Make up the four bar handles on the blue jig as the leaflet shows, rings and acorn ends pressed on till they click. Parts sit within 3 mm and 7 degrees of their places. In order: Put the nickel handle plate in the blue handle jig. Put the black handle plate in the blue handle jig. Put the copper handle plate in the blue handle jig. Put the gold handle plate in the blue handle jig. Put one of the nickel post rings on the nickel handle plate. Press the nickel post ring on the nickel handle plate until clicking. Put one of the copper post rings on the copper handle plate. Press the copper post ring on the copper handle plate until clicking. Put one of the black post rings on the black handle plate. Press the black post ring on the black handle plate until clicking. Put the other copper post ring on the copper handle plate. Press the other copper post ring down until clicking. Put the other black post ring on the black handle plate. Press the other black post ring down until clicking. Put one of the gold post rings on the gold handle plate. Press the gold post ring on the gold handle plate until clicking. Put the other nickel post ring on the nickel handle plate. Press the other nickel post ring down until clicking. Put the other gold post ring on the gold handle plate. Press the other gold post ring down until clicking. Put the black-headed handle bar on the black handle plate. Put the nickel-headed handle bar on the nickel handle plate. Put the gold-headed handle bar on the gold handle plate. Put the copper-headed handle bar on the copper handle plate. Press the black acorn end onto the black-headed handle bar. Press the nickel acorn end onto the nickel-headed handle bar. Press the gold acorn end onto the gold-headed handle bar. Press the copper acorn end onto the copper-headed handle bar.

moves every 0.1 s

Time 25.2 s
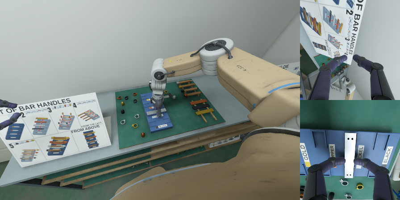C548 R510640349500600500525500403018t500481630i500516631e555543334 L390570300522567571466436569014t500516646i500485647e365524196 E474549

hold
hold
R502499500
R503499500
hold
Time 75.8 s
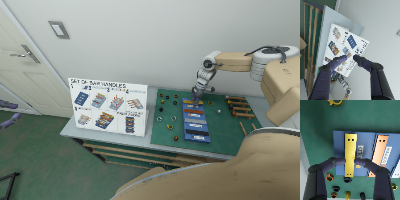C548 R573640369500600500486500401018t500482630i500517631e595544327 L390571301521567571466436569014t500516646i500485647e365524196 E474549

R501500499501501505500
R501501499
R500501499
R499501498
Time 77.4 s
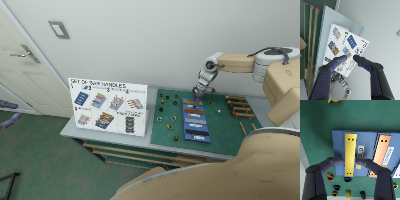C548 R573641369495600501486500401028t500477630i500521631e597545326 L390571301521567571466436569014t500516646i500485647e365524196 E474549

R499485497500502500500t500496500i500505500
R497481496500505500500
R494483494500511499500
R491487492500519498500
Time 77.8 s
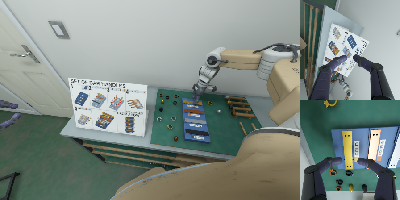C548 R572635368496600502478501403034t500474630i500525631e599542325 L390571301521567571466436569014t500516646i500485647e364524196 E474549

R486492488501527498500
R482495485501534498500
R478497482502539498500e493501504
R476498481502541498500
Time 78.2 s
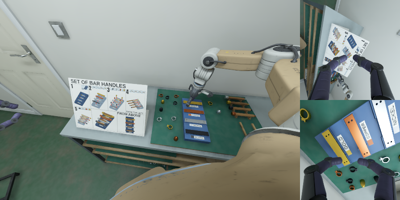C548 R563633362502600505431505428035t500474630i500525631e599543325 L390571301521567571466436569014t500516646i500485647e364524196 E474549

R475498480503544498500
R476499480504544499500e482496510
R476499480505544499500e479490511
R476498481505543500500e475486512
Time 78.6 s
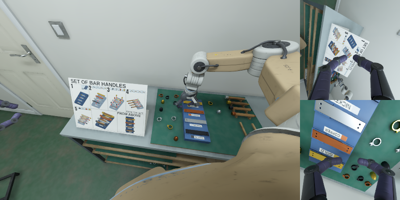C548 R553633354508599509402509482035t500474630i500525631e593541329 L390571301521567571466436569014t500516646i500485647e365524196 E474549

R476499480505543500500e471489512
R477500480506543500500e469493511
R477503481507544501500e466495510
R479507482507541501500e464499509
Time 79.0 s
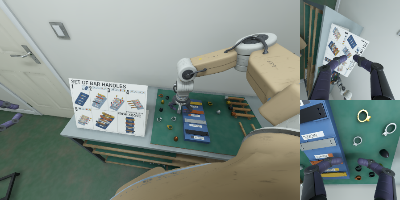C548 R544635346513598512410507543035t500474630i500525631e580538333 L390571301521567571466436569014t500516646i500485647e365524196 E474549

R483510485507537501500
R488512489506532501500
R492512493505525502500
R496514496504517501500
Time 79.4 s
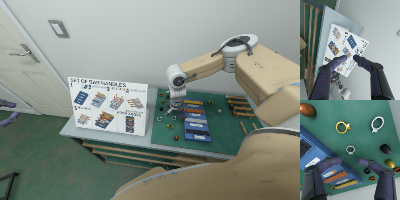C548 R539638343518598513435501576035t500474630i500525631e571540335 L390569301522567571466436569014t500516646i500485647e365524196 E474549

R498516497503509501500
R498518497
R499512497
R501504499500500500500
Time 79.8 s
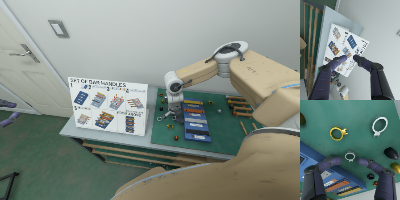C548 R538644342518597514439500579035t500474630i500525631e568545335 L390569301522567571466436569014t500516646i500485647e365524196 E474549

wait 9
R501499500
hold
hold
hold
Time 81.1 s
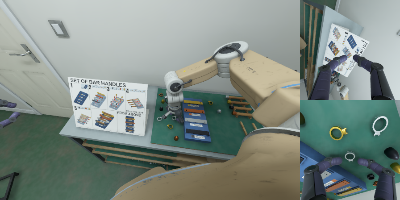C548 R538645342518597514439500579035t500474630i500525631e568545335 L390569301522567571466436569014t500516646i500485647e365524196 E474549

R501500499500492500500
R501501500500485500500
R501503500500488500500
R501504500
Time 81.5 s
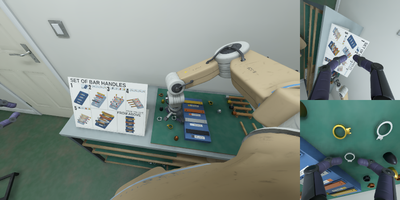C548 R538645342516597516429500570035t500474630i500525631e569545335 L390569301522567571466436569014t500516646i500485647e365524196 E474549

R501507499
R501508499t500507500i500495500
R501507499
R501504499i500495500
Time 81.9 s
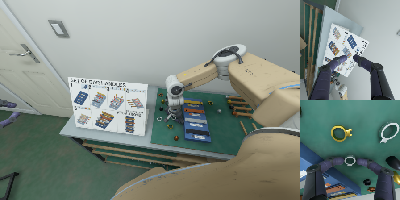C548 R538649342516597516428500570027t500479631i500522631e568548334 L390569301522567571466436569014t500516646i500485647e365524196 E474549

Rt500498500i500499500
Rt500499499i500496499
Rt500501498i500493497
Rt500504498i500492497
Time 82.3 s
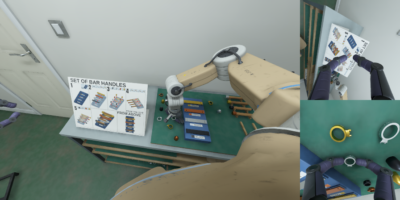C548 R538649342516597516428500570025t500479629i500520630e568548334 L390569301522567571466436569014t500516646i500485647e365524196 E474549

hold
Rt500505499i500493498
R501499499
R501496499
R501492500500500501500
R501487500500501503500t500503499
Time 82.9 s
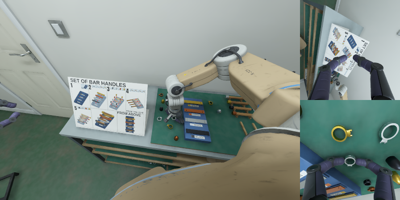C548 R538648342516597516428500570024t500479630i500520630e569547334 L390569301522567571466436569014t500516646i500485647e365524196 E474549

R502483499501503506500t500502499i500496499
R503484499502507513500t500501499i500497499
R503486499502510520500
R504484499501514528500t500502499
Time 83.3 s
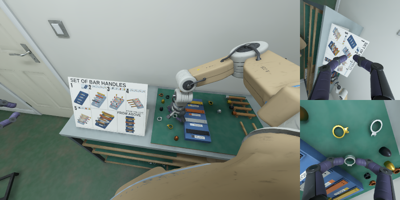C548 R538642342500598518436486576025t500478630i500520630e584544332 L390569300522567571466436569014t500516646i500485647e365524196 E474549

R505482499499516534500t500503499i500496498
R506481498497518538500i500495498
R509481497494518541500t500504499i500494498
R514483496491517543500t500504498i500493497
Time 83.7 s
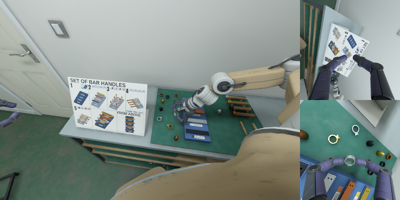C548 R539635341457588519470467589025t500479630i500520630e614544313 L390569301522567571466436569014t500516646i500485647e365524196 E474549

R519487496489515543500t500505498i500492497
R521493495487513542500
R522498494485511541500t500505498
R521501493485507537500
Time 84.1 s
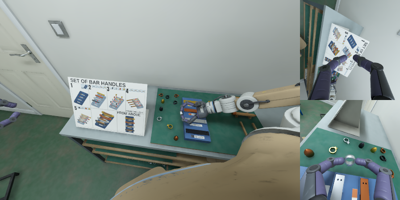C548 R545631340418554518507479597024t500479630i500519630e623545301 L390569301522567571466436569014t500516646i500485647e364524197 E474549

R518502492487503530500
R515502491489501524500
R511502490493500517500
R509506490496500510500
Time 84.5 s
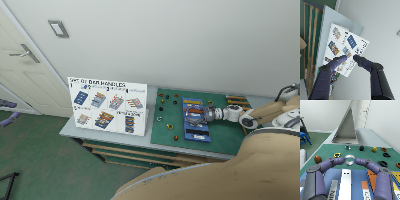C548 R552631337404526514514498599024t500479630i500519630e618560304 L390569301521567571466436569014t500516646i500485647e364524196 E474549

R507509492
R504506495i500493497
Rt500503499i500496499
R500499499t500502499i500497499
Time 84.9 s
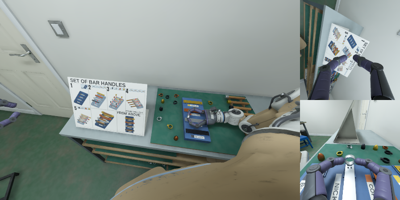C548 R554634336404523514514500599024t500479630i500520630e616565302 L390569301521567571466436569014t500516646i500485647e364524196 E474549

hold
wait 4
R500499499
hold
R500501499500500501500
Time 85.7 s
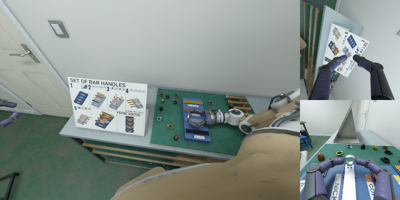C548 R554634336404523514514500599025t500479630i500520631e616566302 L390569301521567571466436569014t500516646i500485647e364524196 E474549

R501502499500501502500
R501503500e499508494
R500503500e501505495
R500502499e500503497
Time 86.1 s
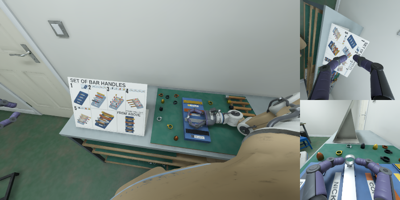C548 R554635336403521515515501599025t500479630i500520631e616569300 L390569301521567571466436569014t500516646i500485647e364524196 E474549

R500501499e500502498
hold
hold
hold
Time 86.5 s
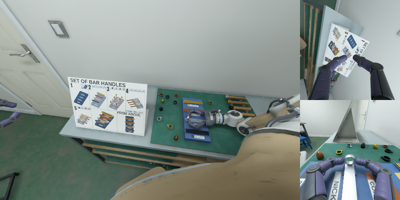C548 R554636336403521515515500599025t500479630i500520631e616570300 L390569301521567571466436569014t500516646i500485647e364524196 E474549

Rt500502500
Rt500501500i500499500
Rt500499500i500501500
Rt500497500i500503500
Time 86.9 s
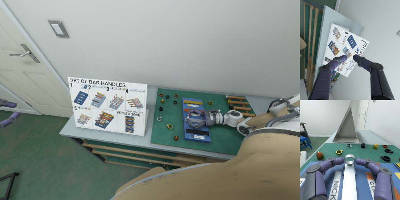C548 R554636336403521515515500599026t500478630i500520631e616569300 L390569301521567571466436569014t500516646i500485647e364524196 E474549

R500494499
R500488499
R498485500500499500500i500501500
R496486501t500507500i500495500
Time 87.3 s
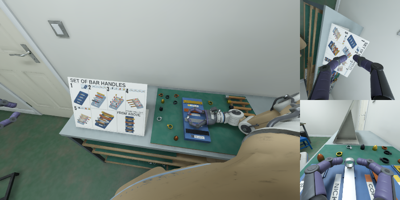C548 R554633336403521515515500599031t500475630i500523631e618565300 L390569301521567571466436569014t500516646i500485647e364524196 E474549

R496490500
R498494500t500505500i500495500
R500497499t500502500i500495500
Ri500495500
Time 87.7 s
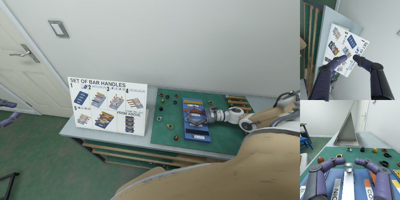C548 R553630336403521514514501599018t500482630i500517631e619563301 L390569301521567571466436569014t500516646i500485647e364524196 E474549

R500499499t500502500i500495500
R500500499t500503500i500495500
R500501499t500504500i500495500
R500501499t500504500i500495500
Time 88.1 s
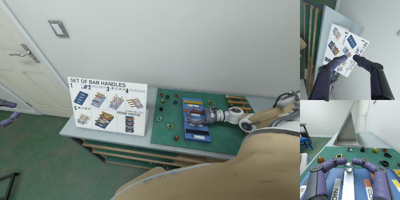C548 R553631336403521514514501599009t500485630i500511631e618563301 L390569301521567571466436569014t500516646i500485647e364524196 E474549

R500502499t500504500i500495500
R501503499t500504500i500495500
R501505498t500502498i500496497
R501506498t500508494i500486490e500506496
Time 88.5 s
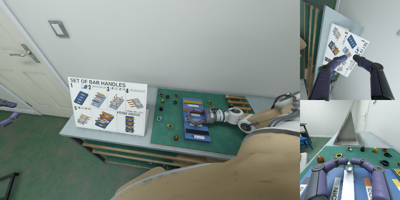C548 R553632337403521514514500599004t500488631i500508631e618565301 L390569301521567571466436569014t500516646i500485647e365524197 E474549

Rt500514489i500477482
Rt500516488i500475480
Rt500516489i500475481
Rt500515491i500478484
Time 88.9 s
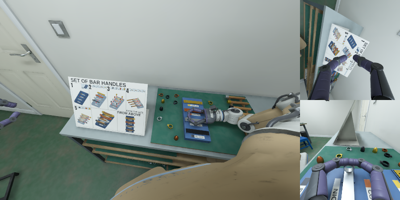C548 R553631337403521514514500599000t500492627i500503627e619565301 L390569301522567571466436569014t500516646i500485647e365524197 E474549

R503505498i500479484
R502500499t500508495i500488490
R501494499t500495501i500505499
R501490499t500485503i500519503
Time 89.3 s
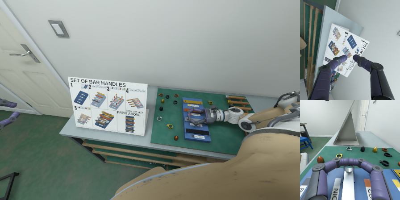C548 R553631337403522514514501599000t500491627i500503627e619562300 L390569301522567571466436569014t500516646i500485647e365524197 E474549

R500486498t500494502i500511503
R500482498t500488502i500517503
R500479499i500511501
R500484499
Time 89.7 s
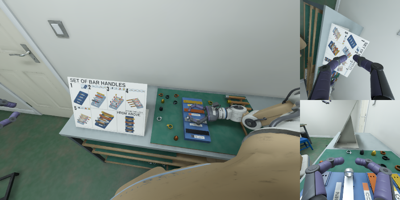C548 R553624336403521514515501599029t500477631i500522631e622556300 L390569301521567571466436569014t500516646i500485647e364524196 E474549

Rt500497500
hold
hold
B500500502
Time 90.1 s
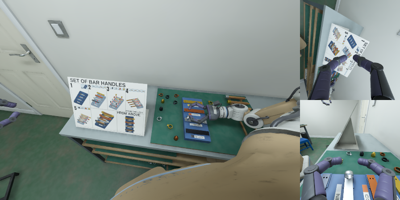C548 R553623336403521514514501599035t500473630i500526631e622555300 L390569301521567571466436569014t500516646i500485647e364524196 E474549

B500500512
B500500529
B500501545
B501501554
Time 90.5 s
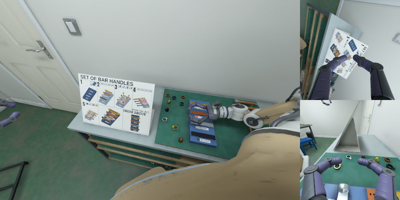C548 R552623336403521514514501599036t500473630i500526631e624555297 L390569301521567571466436569014t500516646i500485647e364524199 E474549

B501501555
B500500545
B500500527
hold
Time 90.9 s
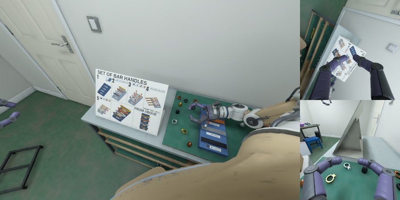C548 R553623336403521514514501599036t500473630i500526631e623555299 L390569301522567572466436569014t500516646i500485647e364524197 E474549

hold
hold
R500501506502500499500
R500503512506499497500
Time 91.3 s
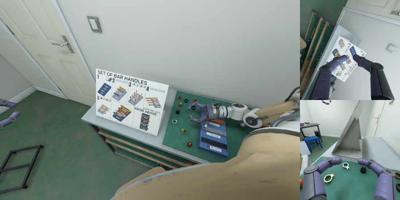C548 R553623338403522514514499599036t500473630i500526631e622555300 L390569301521567571466436569014t500516646i500485647e364524196 E474549

R501504514513497492500
R501504514519495488500
R501504516526492483500
R500505518532489480500
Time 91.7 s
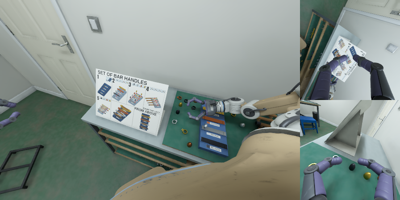C548 R553626345408535515502466594036t500473631i500526631e622552301 L390569301521567571466436569014t500516646i500485647e364524196 E474549

R501505521535485477500
R501505522535482476500
R501505523535479475500
R501506522534477475500
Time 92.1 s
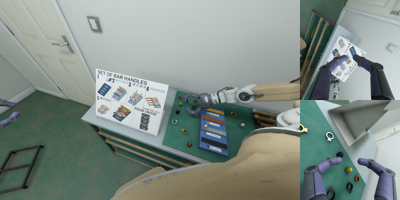C548 R553630355419557515463431562036t500473631i500526631e622547303 L390569301521567571466436569014t500516646i500485647e364524196 E474549

R500507522532475475500
R500507522530473475500
R500506522528471475500
R500506522526469475500
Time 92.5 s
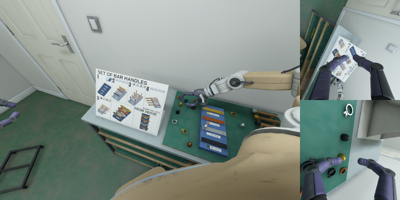C548 R554633364436576515424435508036t500474631i500526631e618547309 L390569301521567571466436569014t500516646i500485647e364524196 E474549

R499507523524467475500e475499526
R499507522521466475500e470496530
R499506522519465475500
R499507522517463476500
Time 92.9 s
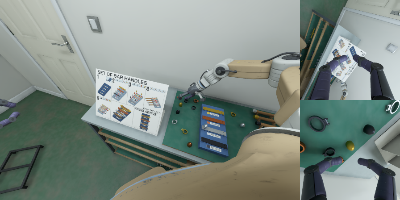C548 R555637374458590513418469452036t500474631i500526631e607546319 L390569301521567571466436569014t500516646i500485647e365524196 E474549

R499507521513465478500
R499506518510469480500
R500505514507474484500
R500506511505480487500
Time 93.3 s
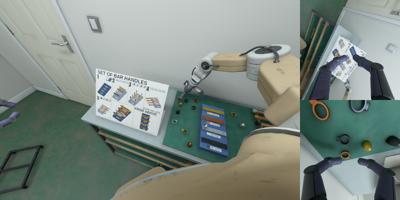C548 R555640382477597512442496419036t500474631i500526631e592544328 L390569300521567571466436569014t500516646i500485647e365524196 E474549

R500509510503488492500
R500511510
R501508506
hold
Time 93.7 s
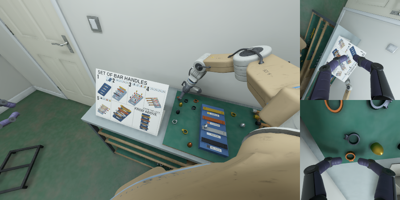C548 R555644385481597512448500415036t500474631i500526631e584547331 L390569300521567571466436569014t500516646i500485647e365524196 E474549

R500499499
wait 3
R500499498
hold
hold
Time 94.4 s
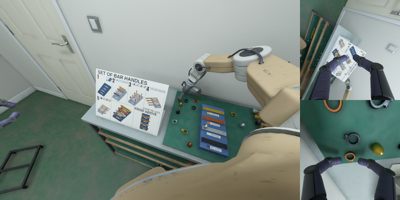C548 R555644385481597512448500415036t500474631i500526631e584547331 L390569300521567571466436569014t500516646i500485647e365524196 E474549

hold
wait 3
R499502498500499500500
R499506498500498500500
R499508499
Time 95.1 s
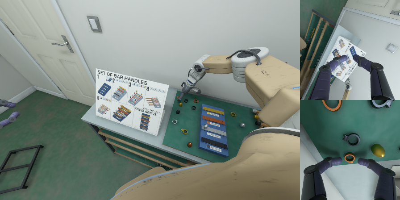C548 R555646385481597511449500414036t500474631i500526631e583548331 L390569300521567571466436569014t500516646i500485647e365524196 E474549

R500508499t500508500i500495500
R500506498
R500504498i500495500
Rt500497500i500495500
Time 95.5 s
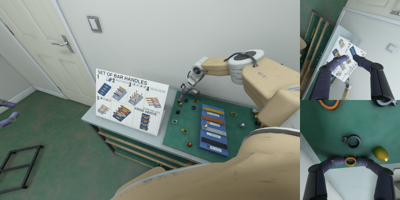C548 R555649385481597511449500414026t500480631i500522631e582550331 L390569300521567571466436569014t500516646i500485647e365524196 E474549

Rt500498499i500497499
Rt500501498i500495498
Rt500504498i500493497
hold
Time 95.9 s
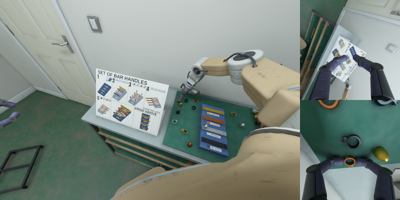C548 R555649385481597511449500414024t500479629i500520629e582550331 L390569301522567571466436569014t500516646i500485647e365524196 E474549

R501499499t500504499i500493498
hold
R501496499i500495499
R501491499t500504499i500494498
R500484499
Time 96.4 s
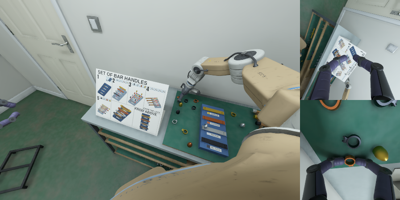C548 R555648385481597511449500414023t500480629i500520630e582549331 L390569300521567571466436569014t500516646i500485647e365524196 E474549

R500478499t500502499i500497499
R500475498t500501500
R501476498
R500483498i500497499
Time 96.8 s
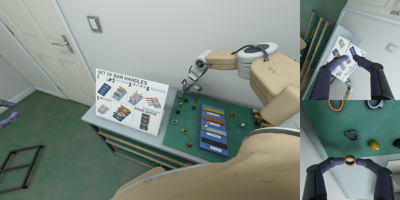C548 R555639385481597512449500414024t500479630i500520630e586544331 L390569300521567571466436569014t500516646i500485647e365524196 E474549

Rt500502499
R500498499
hold
B500500499
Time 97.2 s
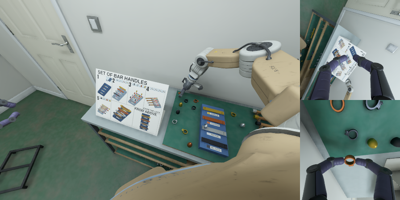C548 R555637385481597512449500414024t500479630i500520630e586543331 L390569300521567571466436569014t500516646i500485647e365524196 E474549

B500500489
B500500472
B499500455
B499500446
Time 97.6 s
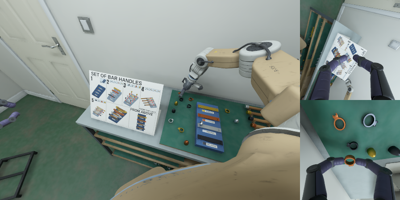C548 R555637385481597511449500414024t500479630i500520630e587543331 L390569300522567571466436569014t500516646i500485647e365524196 E474549

B499500446
B499500456
B499500472
hold
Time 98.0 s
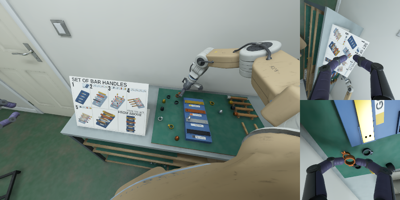C549 R555637385480597511449500414024t500479630i500520630e587543330 L390569300521567571466436570014t500516646i500485647e364524196 E474549

hold
hold
hold
hold
